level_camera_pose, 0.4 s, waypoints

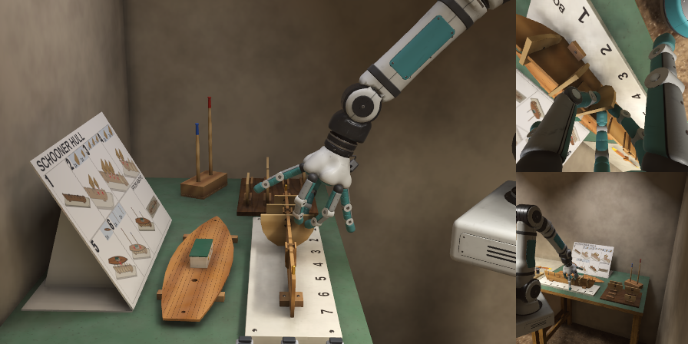R 96 424 1113, -40 92 1, -2 0 -100, 19, tips 0 -18 146, 104 -34 137, 10 14 147, -10 14 146, -105 -34 136. Base. Camera 517, 0 28 96, 100 -1 0
R524606528460592501498500400019t500500500i500500500m500500500r500500500l500500500 B500500500

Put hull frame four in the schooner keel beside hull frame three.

R524594528460592501497500400019t500499500i509497492m501501500r500501500l492497494
